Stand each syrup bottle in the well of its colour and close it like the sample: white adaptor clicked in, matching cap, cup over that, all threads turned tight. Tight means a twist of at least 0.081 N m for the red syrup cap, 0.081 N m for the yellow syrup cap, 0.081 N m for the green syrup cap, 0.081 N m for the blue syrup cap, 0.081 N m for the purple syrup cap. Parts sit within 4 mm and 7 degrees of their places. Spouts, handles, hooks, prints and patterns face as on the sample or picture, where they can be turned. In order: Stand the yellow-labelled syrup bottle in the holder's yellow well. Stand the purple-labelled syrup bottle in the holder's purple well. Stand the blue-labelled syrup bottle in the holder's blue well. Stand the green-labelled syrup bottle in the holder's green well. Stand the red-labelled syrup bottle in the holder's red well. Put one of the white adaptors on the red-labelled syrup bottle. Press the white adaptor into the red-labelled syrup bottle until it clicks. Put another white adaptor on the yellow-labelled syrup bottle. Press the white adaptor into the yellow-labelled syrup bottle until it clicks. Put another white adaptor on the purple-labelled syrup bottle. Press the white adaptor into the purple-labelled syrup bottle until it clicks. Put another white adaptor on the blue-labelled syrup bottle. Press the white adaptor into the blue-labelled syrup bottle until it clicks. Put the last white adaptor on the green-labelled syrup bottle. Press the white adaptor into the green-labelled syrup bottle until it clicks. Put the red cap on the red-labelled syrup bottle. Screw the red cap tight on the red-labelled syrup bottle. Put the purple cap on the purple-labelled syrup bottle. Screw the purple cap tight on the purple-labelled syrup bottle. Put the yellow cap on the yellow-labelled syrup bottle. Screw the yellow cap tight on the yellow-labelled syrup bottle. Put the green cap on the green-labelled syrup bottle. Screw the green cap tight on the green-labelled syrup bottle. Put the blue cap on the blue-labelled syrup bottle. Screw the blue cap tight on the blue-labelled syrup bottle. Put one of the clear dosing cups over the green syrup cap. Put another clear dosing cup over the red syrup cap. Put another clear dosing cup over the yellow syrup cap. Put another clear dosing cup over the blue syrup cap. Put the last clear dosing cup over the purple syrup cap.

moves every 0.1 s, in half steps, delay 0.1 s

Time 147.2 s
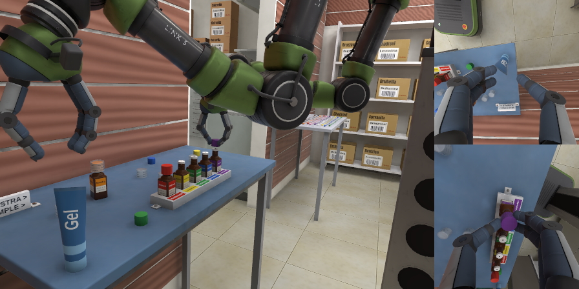C512 R500545474505600498597494475017t500484644i512519646m488518646e599506472 L446522348505600505432507427034t500526646i512475647m488475647e527506383

R500510498
R500516498
R500520498
R502520500
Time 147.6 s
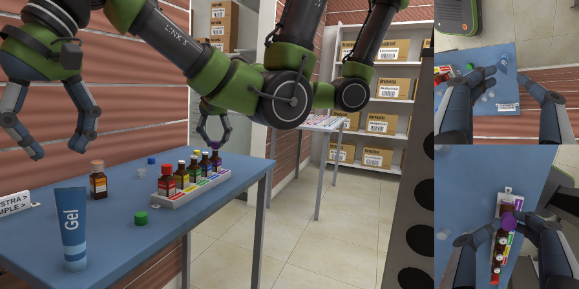C512 R500547473505600498597494475017t500484644i512519646m488518646e599506472 L446522348505600505432507427034t500526646i512475647m488475647e527506383

R504520500500508500500t500514495i500485494
R504514500500546500500t500512496i500486495m500488496
R506512502500588498500t500512496i500488496m500489496
R504508502500622500500i500490497m500491497
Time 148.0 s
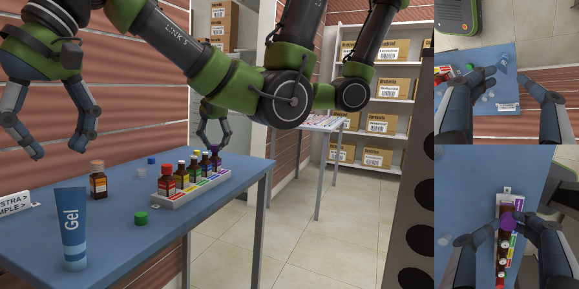C512 R500550473506600497592494462017t500483645i512518645m488517645e599505471 L446522348505600505432507427034t500526646i512475647m488475647e527506383

R502498502502634500500t500512496i500491497m500492497
R504498500502638500500t500510496
R504498500502638500500t500510497m500493498
R504500500500638500500t500509497i500492498
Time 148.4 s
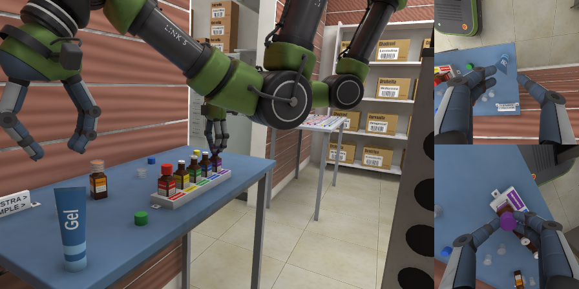C512 R500550473502600494538494408018t500483645i512518645m488517645e593503469 L446522348505600505432507427034t500526646i512475647m488475647e527506383

R504500500500632500500
R504498500500594498500m500493498
R504498500t500508498
R504500500500516498500i500493498m500494498
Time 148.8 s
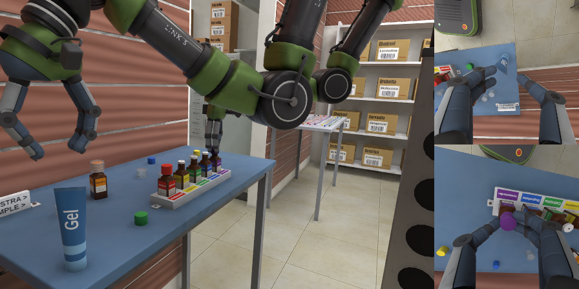C512 R500550474498600495471494405018t500483645i512518646m488518646e583499468 L446522348505600505432507427034t500526646i512475647m488475647e527506383

Rt500507498
Rt500507498i500494498m500495498
Rt500505499i500496499m500497499
R500498500500498500500t500502500i500499500m500499500
R500498500500490500500t500499500i500501500m500501500
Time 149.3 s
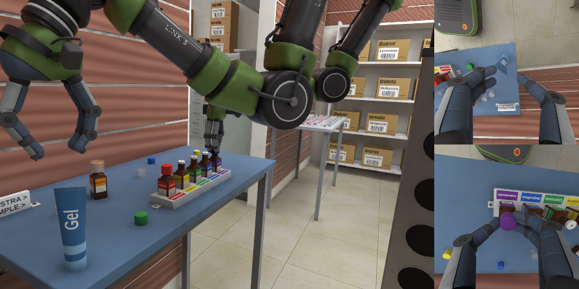C512 R501550474498600495467495406018t500483645i512518646m488518646e582499468 L446522348505600505432507427034t500526646i512475647m488475647e527506383

R500498498500452502500t500498500i500502500m500502500
R500498498498412502500t500497500i500503500m500503500 L502498500
R502498500500380500500t500496500i500503500m500504500
R502498500500368500500m500502500
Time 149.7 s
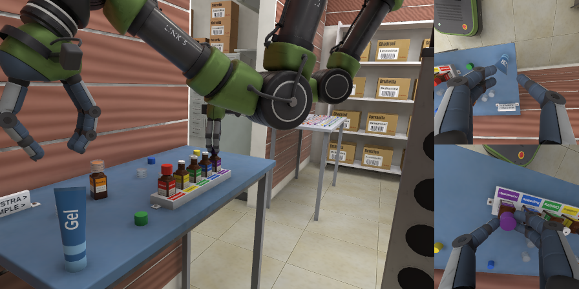C512 R500550473499600494490494401023t500480646i512520646m488520646e585500468 L446522348505600505432507427034t500526646i512475647m488475647e527506383

R502498500502364502500t500497500i500501500
R500498500500364502500m500501500
R500498500500364502500
R500496500500370502500t500505500i500497501m500497501
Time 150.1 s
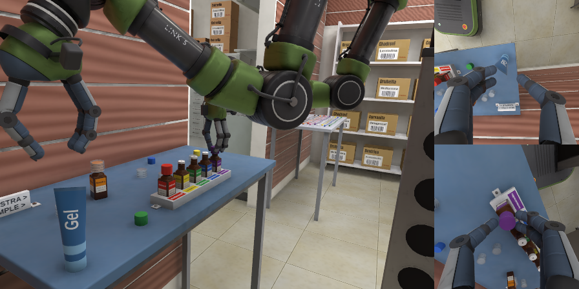C512 R500550473504600495564493424029t500477646i512522646m488522646e595504470 L446522348505600505432507427034t500526646i512475647m488475647e527506383

R500496500502408504500t500505500i500496501
R502496502502450504500
Rt500504499i500497499m500498499
R502498500500502500500t500501500m500498500
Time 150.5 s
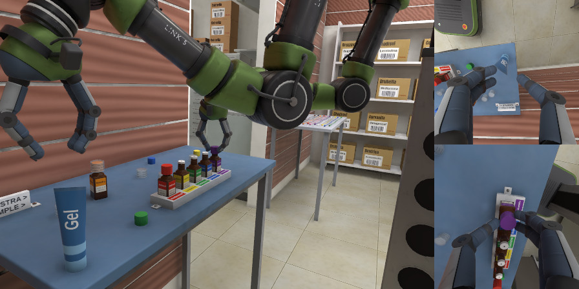C512 R500550473505600499596494473022t500480646i512520647m488520647e599506471 L446522348505600505432507427034t500526646i512475647m488475647e527506383

R504500500500544500500i500497499
R504498502498590500500
R504498502500622500500i500497500
R502498502500634500500t500501499
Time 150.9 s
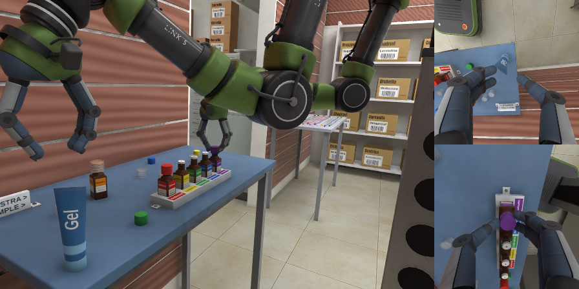C512 R500550473505600497589494455021t500480646i512519647m488519647e598505471 L446522348505600505432507427034t500526646i512475647m488475647e527506383

R504500502502636500500
R504498502502638500500i500497499
R504498500500638500500
R504498500500630500500t500497499i500502499m500504499
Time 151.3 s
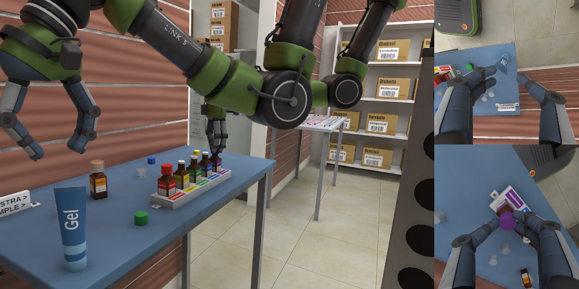C512 R500550473502600494529494405021t500480645i512519647m488518647e590503469 L446522348505600505432507427034t500526646i512475647m488475647e527506383

R504498500502594500500t500495499i500504499m500505499
R502498502502550498500t500494500i500505500m500505500
R502498500t500497500i500504500
R502498500498496500500t500499501
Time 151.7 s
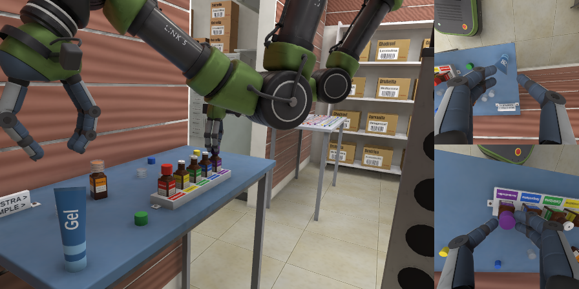C512 R500550474498600495469494405028t500476645i512521646m488522646e582499468 L445522348505600505432507427034t500526646i512475647m488475647e527506383

R502498498498456500500
R502500500500412500500
R500500500500378500500
R500498500502366502500
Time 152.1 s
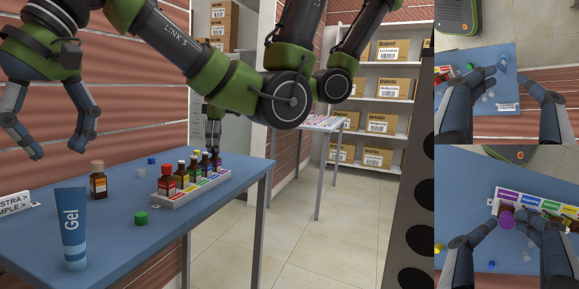C512 R500550473500600494489494401031t500475646i512523646m488523647e584500468 L446522348505600505432507427034t500526646i512475647m488475647e527506383

R500498500500364502500
R502498500500364502500
R502498500500362502500
R500498500502370502500t500505500i500497500m500496500
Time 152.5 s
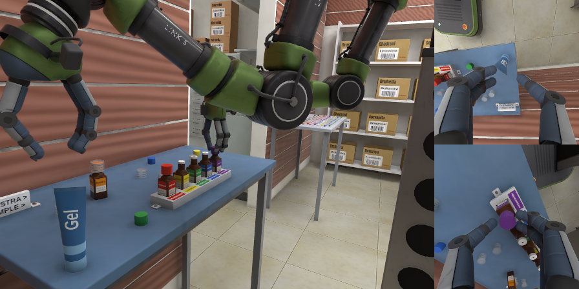C512 R500550473504600494556493417031t500475646i512523646m488523647e594504470 L446522348505600505432507427034t500526646i512475647m488475647e527506383

R500498500502408504500i500496500m500495500
R500498500502450504500t500505500m500495500
R502498500500482502500t500501500i500500501m500499500
R504498500500502500500t500507498i500495499m500495499
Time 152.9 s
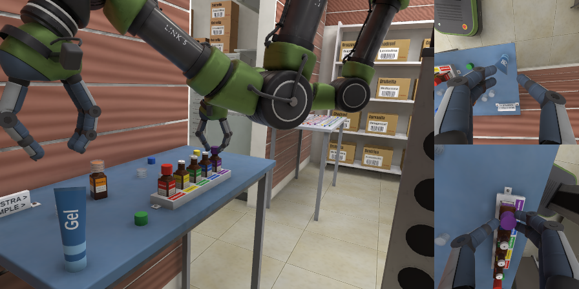C512 R500550473505600499596494473023t500480646i512521646m488519647e599506471 L446522348505600505432507427034t500526646i512475647m488475647e527506383

R504500502498544500500t500514495i500490497m500490497
R504500502500590500500t500517493i500487495m500487495
R504500502500622500500t500509497i500492498m500492498
R504498502500634500500t500505498i500494498m500495498
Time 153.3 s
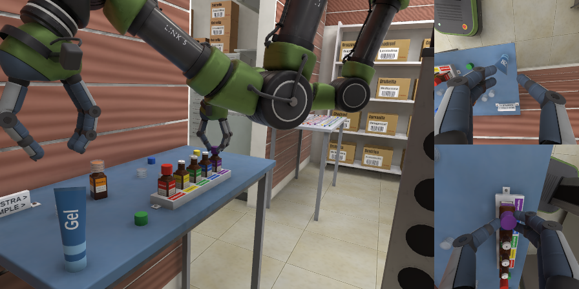C512 R500550473505600497592494462018t500483645i512519646m488517646e598505471 L446522348505600505432507427034t500526646i512475647m488475647e527506383

R504498502500636500500
R504498502502638500500i500495498
R504498500502638500500
R504498500502630500500t500505499i500496499m500496499
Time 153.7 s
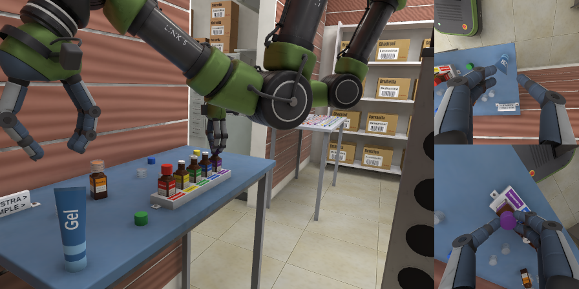C512 R500550473502600493529493405018t500483644i512519646m488517646e590503469 L446522348505600505432507427034t500526646i512475647m488475647e527506383

R504498500502594500500t500502500i500499500m500499500
R504498500500550498500t500499500i500501500m500501500
Rt500498500i500502500m500502500
R502498500498504500500t500497500i500503500m500503500
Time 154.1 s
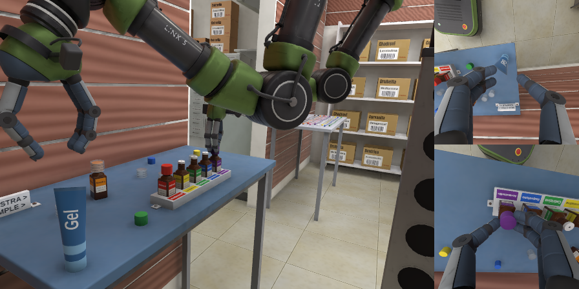C512 R500550473498600495471494404019t500482645i512520646m488517646e582499468 L445522348505600505432507427034t500526646i512475647m488475647e527506383

Rt500497500i500503500m500503500
hold
Ri500501500
R502500500500492500500t500498500m500502500
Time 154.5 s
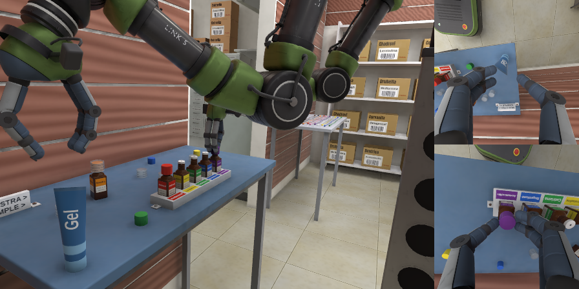C512 R501550473498600494468494406026t500479645i512523646m488521646e582499468 L446522348505600505432507427034t500526646i512475647m488475647e527506383

R502500500500454500500t500498500m500502500
R500500500500410500500t500498500
R500498500500378500500
R502498500502366502500m500501500
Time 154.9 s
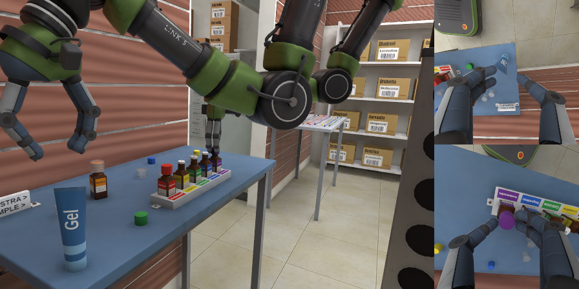C512 R500550473500600493489493401029t500477645i512523646m488523647e585500468 L445522348505600505432507427034t500526646i512475647m488475647e527506383

R502498500502364502500t500499500
R502498500502364502500
R500498500500364502500
R500498500500372502500t500503500i500496500m500496500
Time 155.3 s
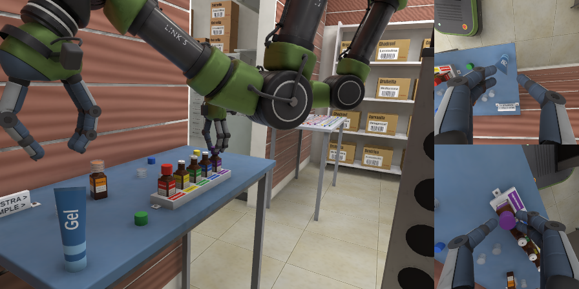C512 R500550473505600495564493424030t500476645i512523646m488523647e594504470 L446522348505600505432507427034t500526646i512475647m488475647e527506383

R500498500500408504500t500504500m500495500
R502498500502450502500i500496500m500495500
R502498500500482502500t500499500i500500501m500499500
R502498500500502500500t500507498i500494498m500494498
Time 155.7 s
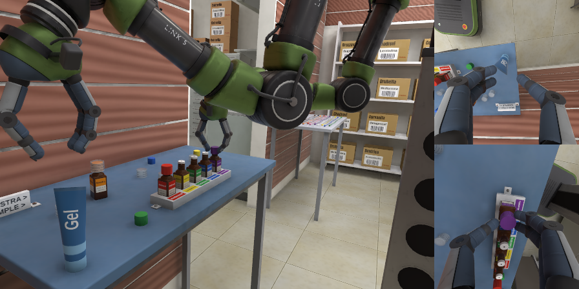C512 R500550473506600498596494473024t500479645i512520646m488520647e599506471 L446522348505600505432507427034t500526646i512475647m488475647e527506383

R504500502500544500500t500517493i500486495m500487495
R504500502500590500500t500526488i500479491m500480492
R504500502500622500500t500518492i500484494m500486495
R504498502500634500500t500517493i500483494m500486495
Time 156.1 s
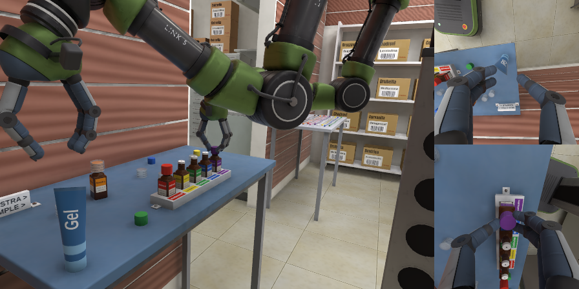C512 R500550473506600498592494462017t500483644i512518646m488516645e598505471 L446522348505600505432507427034t500526646i512475647m488475647e527506383

R504498502502636500500t500518492i500482493m500485494
R504498502502638500500t500517493
R504498500502638500500i500483494m500486495
R504498500502630500500t500512496i500487496m500490497
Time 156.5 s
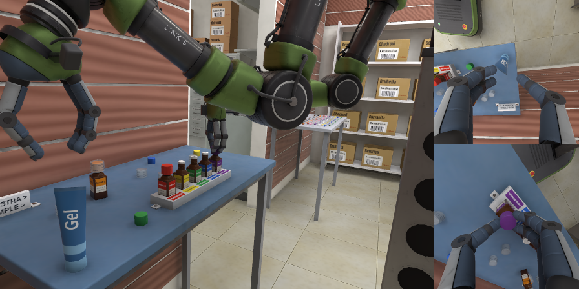C512 R500550473502600494529493405016t500483643i512518646m488516645e590503469 L446522348505600505432507427034t500526646i512475647m488475647e527506383

R504498500502592500500t500504499i500496499m500496499
R502498502502550500500t500499500i500501500m500501500
R502498500500518500500t500498500i500502500m500502500
R502498500500498500500t500498500i500503500m500503500
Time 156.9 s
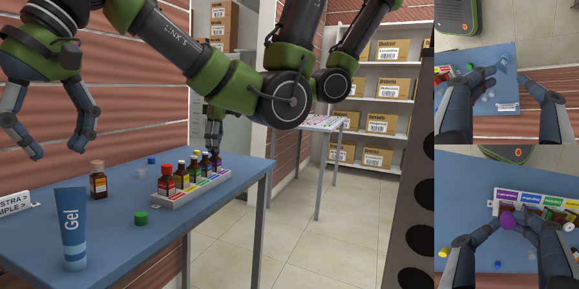C512 R500550473498600495470494405019t500482644i512519646m488516646e582499468 L445522348505600505432507427034t500526646i512475647m488475647e527506383

R502498500498456500500
R500498500500410500500
R500498500500378500500
R500498500502366500500
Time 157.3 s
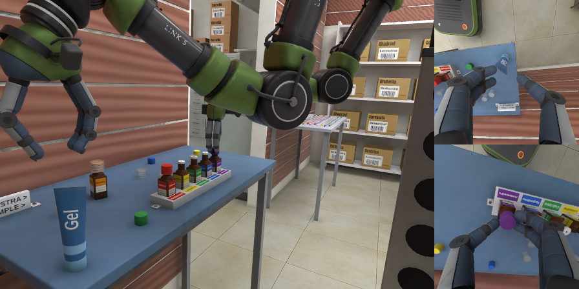C512 R500550473499600494489494401023t500480644i512521646m488519646e585500468 L446522348505600505432507427034t500526646i512475647m488475647e527506383

R502498500500364502500
R502500498500364502500
R502500498500364502500
R500498500502370502500t500501502i500497501m500499501
